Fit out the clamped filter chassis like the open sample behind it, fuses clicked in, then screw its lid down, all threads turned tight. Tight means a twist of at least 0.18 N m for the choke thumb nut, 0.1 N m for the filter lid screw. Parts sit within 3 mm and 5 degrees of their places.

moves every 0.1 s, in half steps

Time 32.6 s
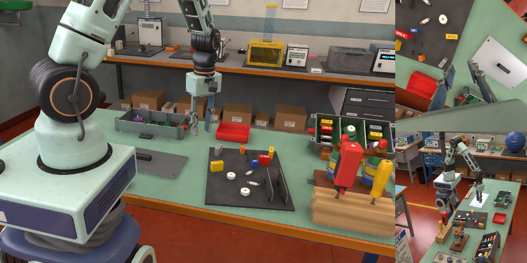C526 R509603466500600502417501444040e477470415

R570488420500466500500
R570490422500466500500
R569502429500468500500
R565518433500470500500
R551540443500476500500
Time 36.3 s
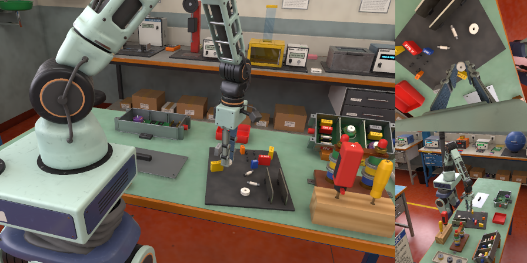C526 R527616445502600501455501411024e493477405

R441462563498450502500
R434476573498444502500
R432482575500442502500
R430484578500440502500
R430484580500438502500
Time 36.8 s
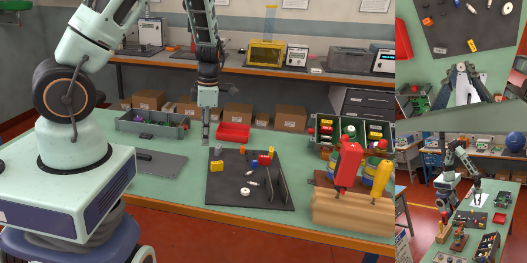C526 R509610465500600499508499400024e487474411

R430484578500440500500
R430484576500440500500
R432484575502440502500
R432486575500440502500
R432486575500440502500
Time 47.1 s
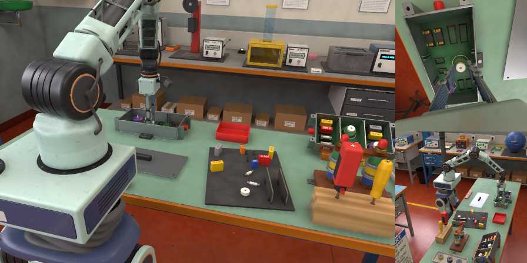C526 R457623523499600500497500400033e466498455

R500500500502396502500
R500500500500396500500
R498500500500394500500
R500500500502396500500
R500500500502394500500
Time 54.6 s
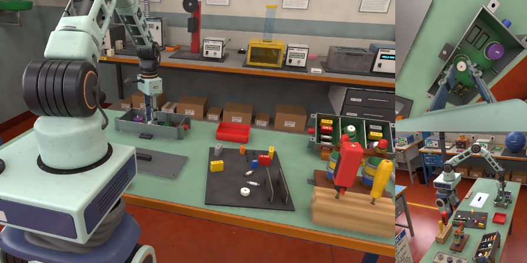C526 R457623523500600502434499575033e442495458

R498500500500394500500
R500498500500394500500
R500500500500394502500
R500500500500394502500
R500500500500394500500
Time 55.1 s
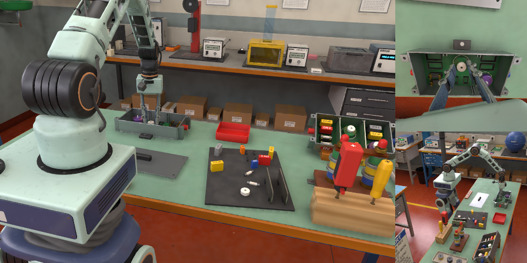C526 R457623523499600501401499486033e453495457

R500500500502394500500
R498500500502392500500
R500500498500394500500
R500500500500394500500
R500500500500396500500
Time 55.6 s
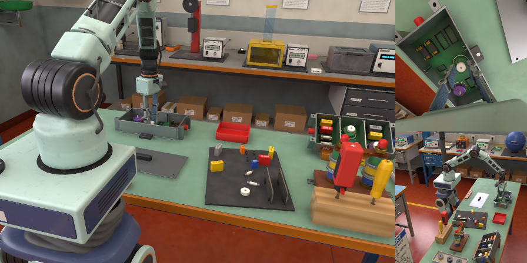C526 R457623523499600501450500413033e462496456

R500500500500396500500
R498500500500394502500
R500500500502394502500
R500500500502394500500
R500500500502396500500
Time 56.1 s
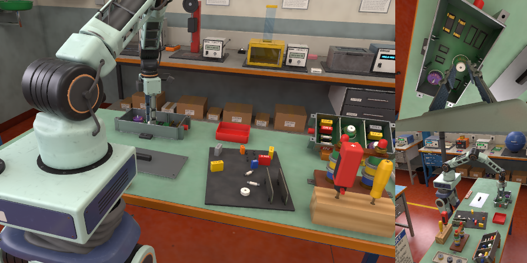C526 R457623523499600500544500410033e471500454

R500500500500394500500
R500500500500392500500
R500500500502394500500
R500500502502398500500
R500500500500408500500
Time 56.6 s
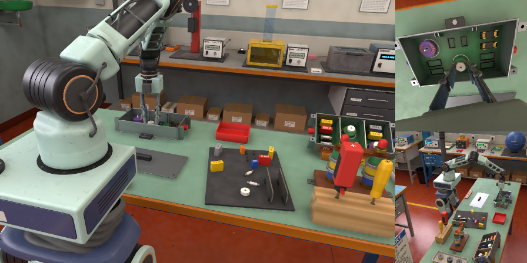C526 R457623523500600500599500488033e479505453

R500500500500422500481
R500502500500452500500
R500502500500488500500
R500502500500530500500
R500502500500566500500
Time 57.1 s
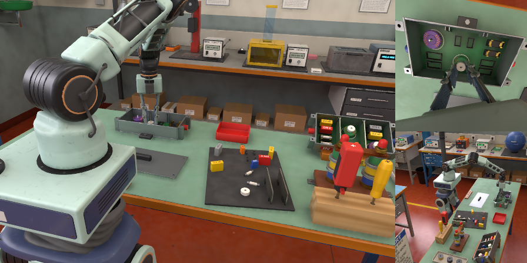C526 R457623523500600500600500509025e481506453

R500502500500588500500
R500502500500600500500
R500502500498604500500e478486503
R502502500498606500500
R502502500498608500500
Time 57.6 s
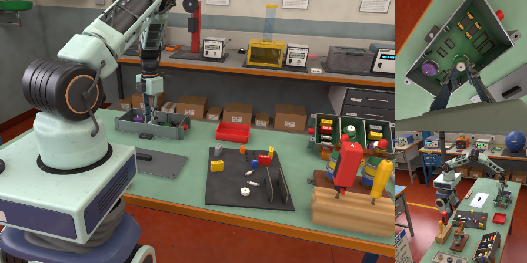C526 R457623523499600500566501425024e474502454

R502502500498606500500
R502502500498606500500
R502502500498606498500
R502502500498604498500
R502502498498606498500
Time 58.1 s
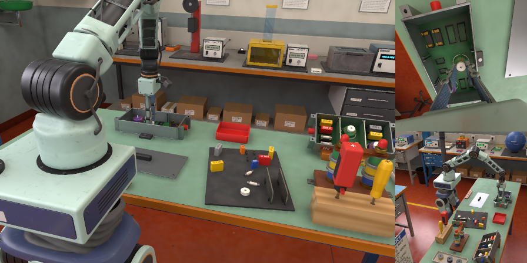C526 R457623523499600502473501404024e466497455

R502502498496606500500
R502502498496606500500
R502502498496606500500
R502502498496606500500
R502502498496604500500
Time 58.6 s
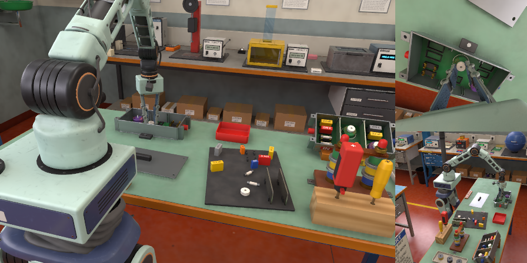C526 R457623524499600502405500470024e456495456

R502502498498606500500
R502502496498606500500
R502502496498606500500
R502502496498608500500
R502502496498608500500
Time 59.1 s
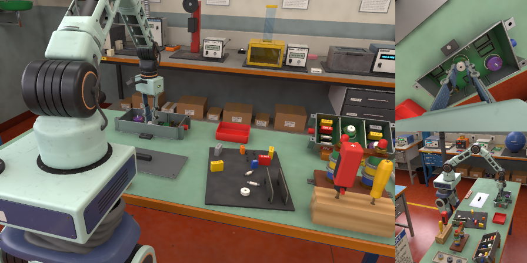C526 R457623524500600502423499563024e445494458

R502502498498606500500
R502502498498606500500
R502502498498604500500
R502502498498606500500
R502502498498606500500
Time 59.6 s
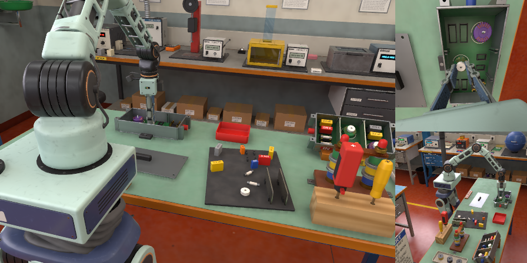C526 R457623523500600502511498599024e436496459

R502502498498606500500
R502502498496604500500
R502502500496606500500
R502502500496608500500
R504502500498604498500
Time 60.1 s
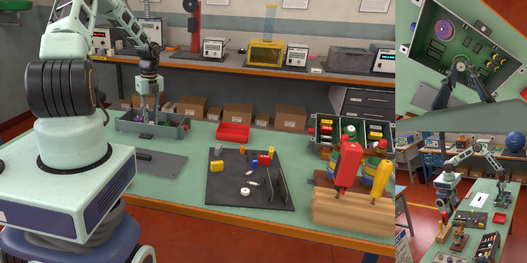C526 R457623523500600501589500545024e426499460

R504502500498594498500
R504502500498578500500
R504502500500546500500
R504502500500516498500
hold
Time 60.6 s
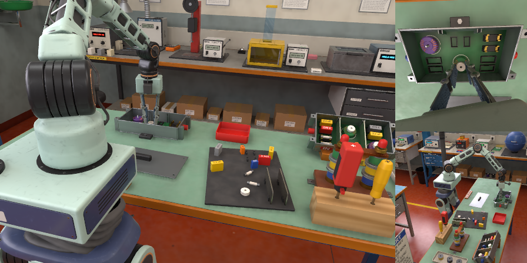C526 R457623523500600500600500499024e421502461

hold
R504502500500498500510
R504502500500498498508
R504502500
hold
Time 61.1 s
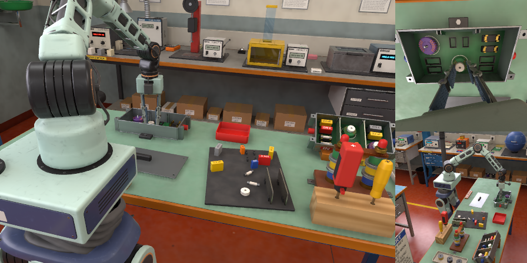C526 R457623523500600500600500499033e421502461

R498500500500494500500
R500500500500466500500
R500500500500436500500
R500500500500412500500
R498500498500400500500
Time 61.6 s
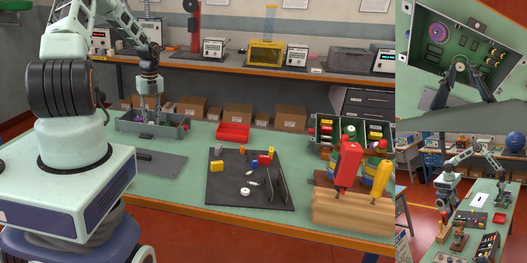C526 R457623523501600500587499550033e425500461

R500500498500396500500
R500500500500396500500
R500500500500394502500
R498500500500394502500
R500500500500394500500
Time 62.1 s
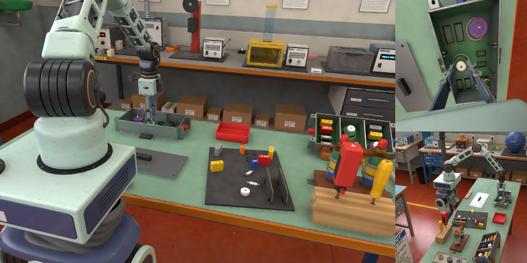C526 R457623523500600501506499600033e434496459

R498500500502396500500
R500500500502396500500
R500500500500396500500
R500500502500394500500
R500500502500396500500
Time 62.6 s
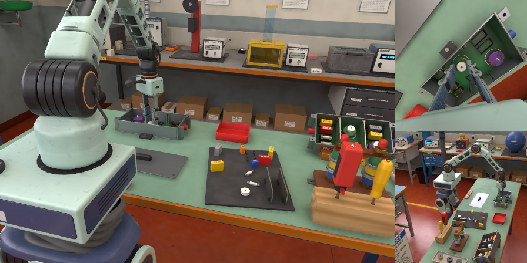C526 R457623523500600501427499568033e444495458

R500500500500392502500
R500500500500394502500
R500500500500394500500
R498500498502396500500
R498500498502396500500
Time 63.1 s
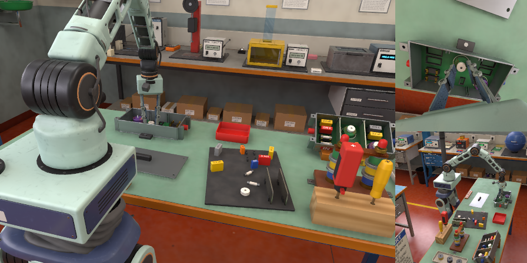C526 R457623523499600501406500466033e454495457

R500500500500394500500
R500500502500396500500
R500500500500394500500
R500500500500396500500
R500500500500394502500
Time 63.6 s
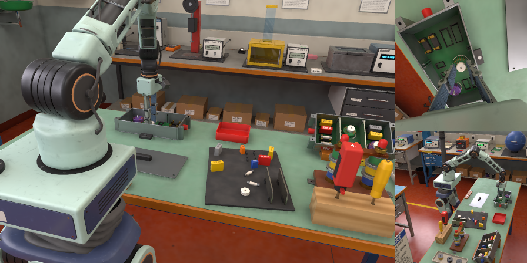C526 R457623523499600500477500403033e464497456

R500500500500392502500
R500498500502394500500
R498500500502394500500
R500502500502394500500
R502500500500394500500
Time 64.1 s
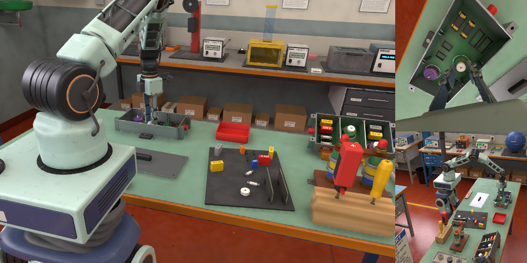C526 R457623523500600500569500428033e473501454

R500500500500396500500
R498500500502394500500
R500500500502396502500
R500500500500404500500
R500500500500420500481
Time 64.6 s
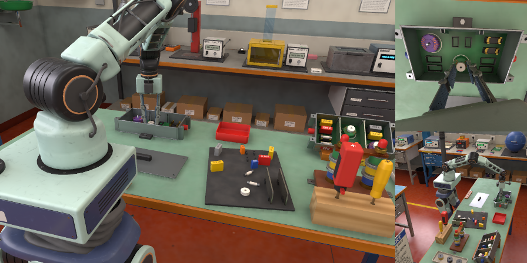C526 R457623523500600500599500512033e480506453

R500502500500454500500
R500502500500490500500
R498500500500532500500
R500500500500568500500e490490500
R500500500500592500500
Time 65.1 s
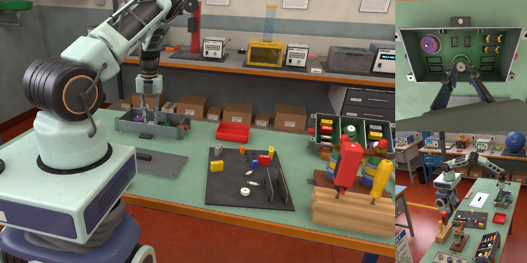C526 R457623523500600500600500501023e480506453

R500500500500604500500
R500500500498608500500
R500500500498610500500
R502500500498612500500
R502500500498610500500
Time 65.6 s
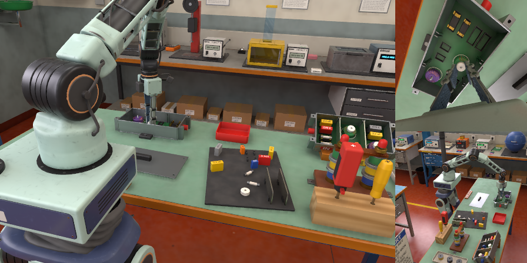C526 R457623523499600500545501411023e472501454

R502502500498608500500
R502502500498610500500
R502502498498612498500
R502502498498610498500
R502502498496612500500
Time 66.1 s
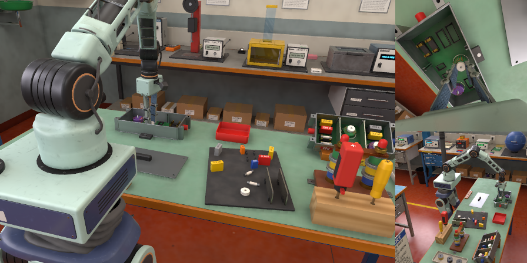C526 R457623523499600502447501415023e463497455

R502502498496610500500
R502502498496610500500
R502502498496612500500
R502502498496612500500
R502502498496608500500
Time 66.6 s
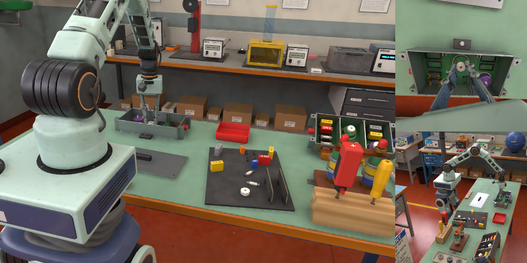C526 R457623524499600502400499492023e453494457

R502502498496610500500
R502502498496610500500
R502502496498608500500
R502502496498610500500
R502502498498610500500
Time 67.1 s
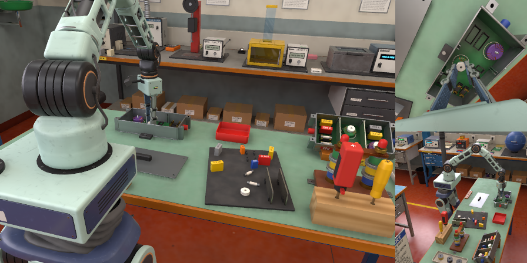C526 R457623523500600502450498587023e442495458

R502502498498610500500
R502502498498612498500
R502502498498610498500
R502502498498610500500
R502502498496606500500
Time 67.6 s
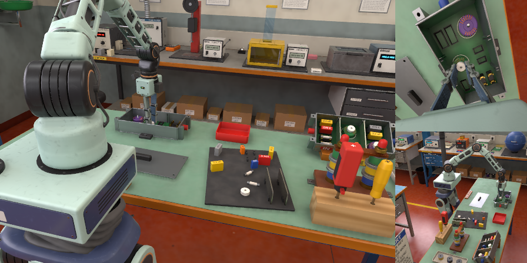C526 R457623523500600502548499588023e432497459

R502502500496598500500
R502500500498586498500
R502500500500552498500
R502500500500520498500
hold
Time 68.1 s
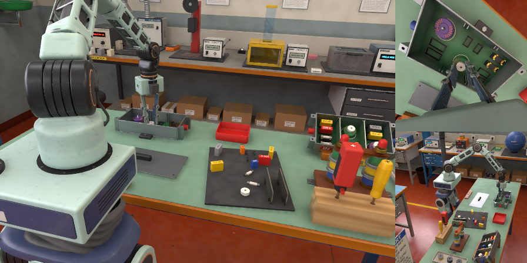C526 R457623523500600500584500555023e426499460

hold
R504500500500504500510
hold
hold
hold
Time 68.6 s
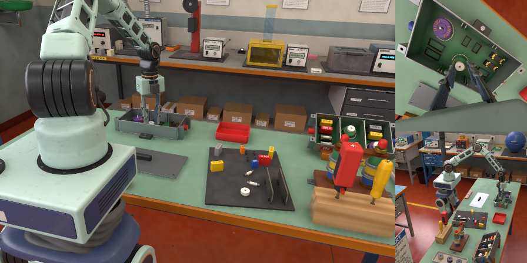C526 R458623523500600500584500554033e426499461

R498502500
hold
hold
hold
R498484500
R500464498500498500500
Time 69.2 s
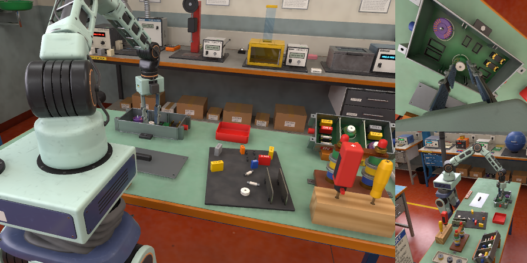C526 R457623523500600500585500553033e426499460

R508440492500494500500
R515426481500488500500
R528426465500476500500
R541442446498466500507
R557466431498456500500
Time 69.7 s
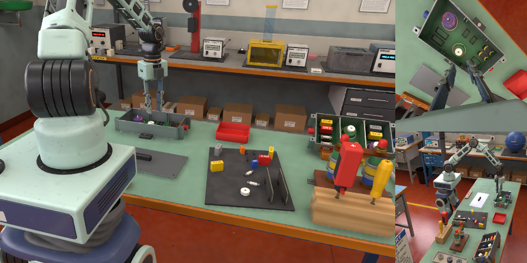C526 R462606517501600501577499564033e429486451

R564486423500450500500
R564496421500446500500
R566498419498446500500
R568498417498446500500
R568498419500446498500
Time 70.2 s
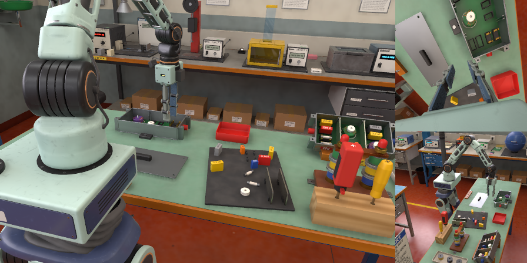C526 R479603496500600501539499592040e442475440

R568496417500444498500
R564496417498446500500
R568498417498446500500
R566498421498446500500
R564498421498446500500
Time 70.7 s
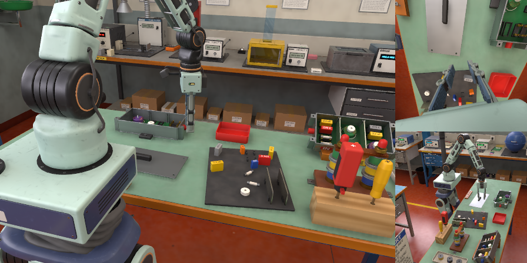C526 R499602471501600501483499599040e456468428

R566498419500446498500
R570498416500444498500
R568498417498444500500
R568496417498444500500
R568498417500446500500
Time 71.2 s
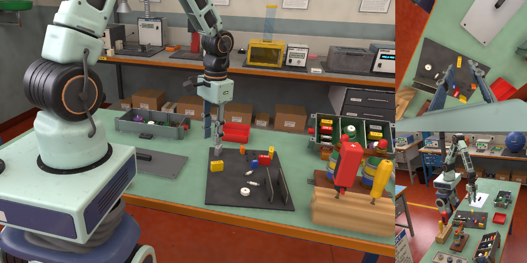C526 R517602449501600501437500578040e467466417

R566498419500446500500
R566500419498446498500
R562508425498448498500
R559520429500452498500
R549540442500460500500
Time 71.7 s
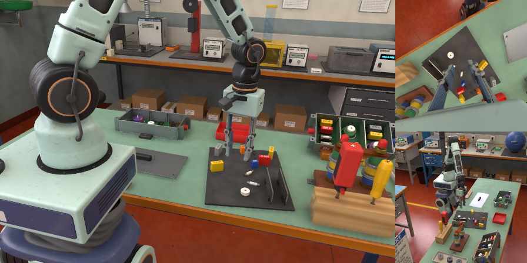C526 R535603427501600501408501540040e479468407

R536556456500470500500
R523558475500482498500
R509550488498492498500
R502536496
R500522500
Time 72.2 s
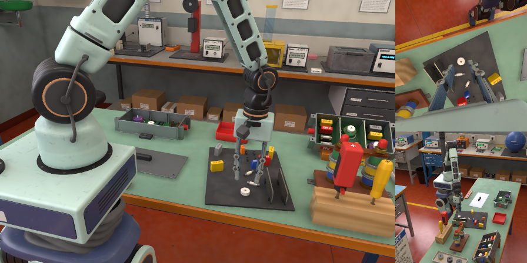C526 R540617421501600500403501525040e491475407

R500510500
hold
R500500500
hold
R500502500
R500510500
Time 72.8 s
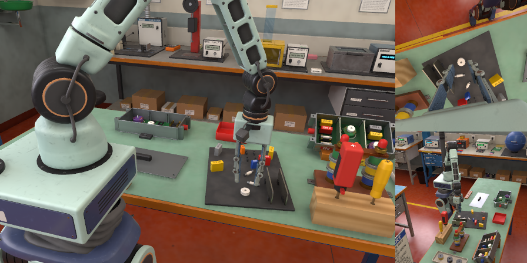C526 R540618421501600500403501525040e492476407

R500522500
R502534500
R500540500
R500534500
R500522500
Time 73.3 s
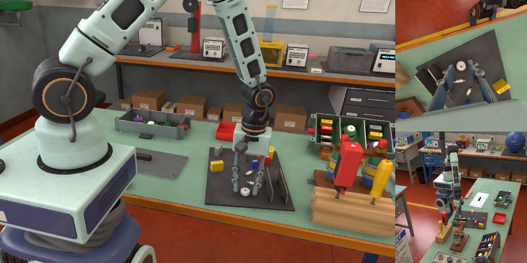C526 R540627421501600500403501525040e497481409

hold
R500502500
hold
R500500500500500500473
hold
hold
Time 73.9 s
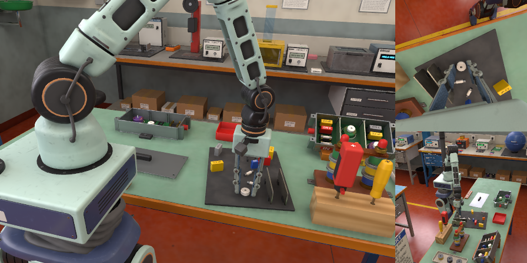C526 R540628421501600500403501525028e498482409

hold
hold
hold
hold
hold
R498484502
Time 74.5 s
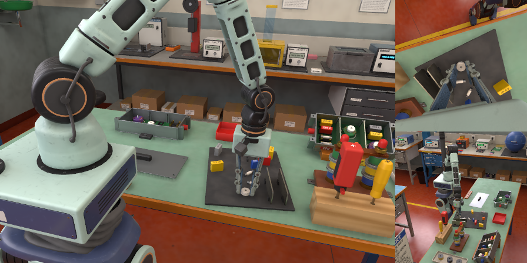C526 R540628421501600500403501525025e497482409

R494464506500494500500
R483442521500482500500
R468434538500468502500
R453448556498452502500
R441468571498438500500
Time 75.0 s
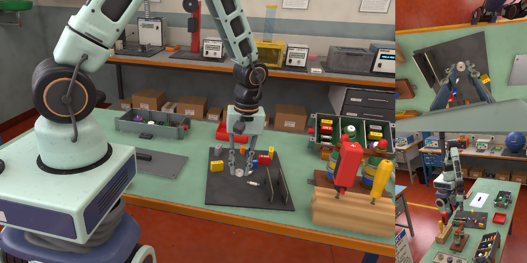C526 R535615427501600501400501507025e487473408

R434482579500432500500
R428486586500428502500
R428488584500428502500
R428490586500426502500
R428490586500426502500
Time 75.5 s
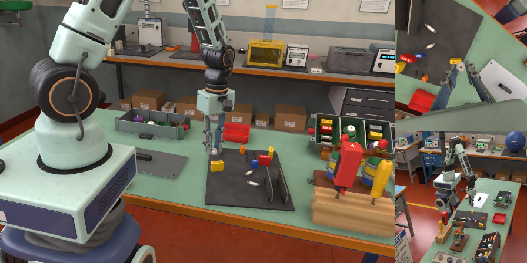C526 R515610451501600499421500439025e479470414

R432490583502430502500
R430490584502430502500
R430488586502428502500
R430490586500428502500
R428490588500426500500
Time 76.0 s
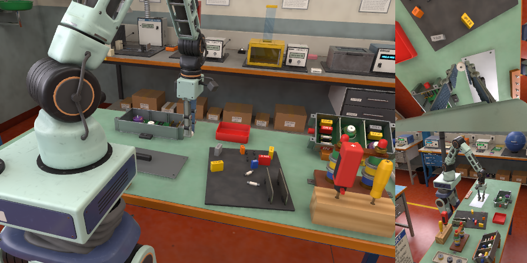C526 R496607475500600499477499403025e475472421

R428490586502428500500
R428490586502428502500
R430490586500428502500
R430490586500428502500
R430490584502428502500
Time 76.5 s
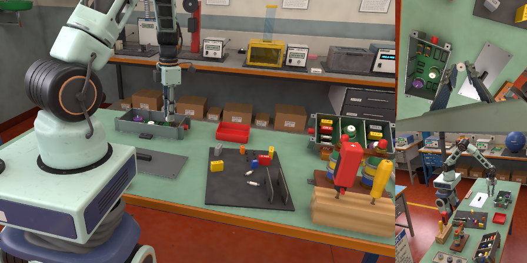C526 R476604498500600499545499411025e474478432

R432490583502428500500
R428490586502426500500
R430490586502430502500
R430490584502430502500
R430490586502428500500
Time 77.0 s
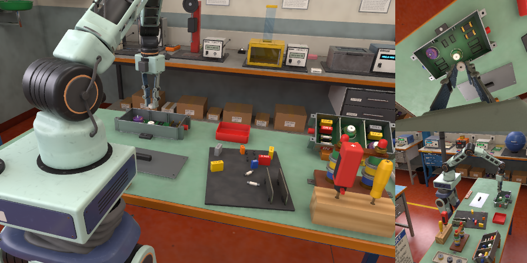C526 R457601521500600499591499458025e472490447

R432500583502430500500
R438512575502436502500
R449536563502446502500
R460556548502458500500
R473562531502474500500
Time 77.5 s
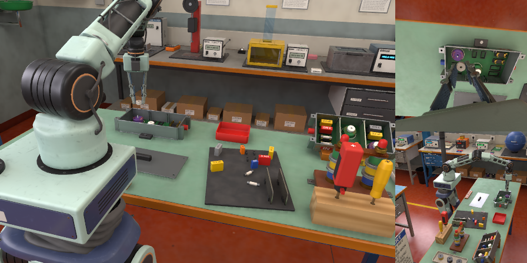C526 R442608540500600499599500513025e464508462

R487554515502486500500
R496540504
R500524502
R502512500
hold
